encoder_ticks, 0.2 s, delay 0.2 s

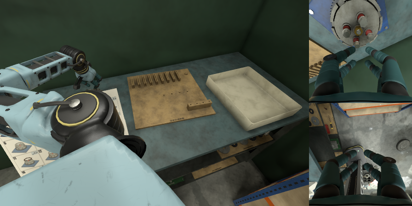R joints 94 64 -84 113 -84 99 -23, 434 -259 274, 0 0 -100, -30 -96 0, 15, tips 19 -16 131, 19 15 131, -19 16 131, -19 -16 131. L joints 94 140 -105 99 -106 58 97, 121 727 142, 15 35 -92, -70 70 15, 21, tips 19 19 131, 19 -19 131, -19 -19 131, -19 19 131. Torso joints 743. Base. Head 58 49. Camera 92 68 641, 34 56 -75, 85 -52 0
3122,2773,1095,3331,1087,3170,1784,15,19,-16,131,19,15,131,-19,16,131,-19,-16,131,3114,3640,853,3169,838,2705,3154,21,19,19,131,19,-19,131,-19,-19,131,-19,19,131,743,0,0,2048,2713,2602

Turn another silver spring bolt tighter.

3122,2773,1095,3331,1088,3170,1784,15,19,-16,130,19,15,131,-19,16,131,-19,-15,130,3102,3658,794,3200,757,2586,3485,21,19,19,131,19,-19,131,-19,-18,131,-19,18,131,743,0,0,2048,2712,2602
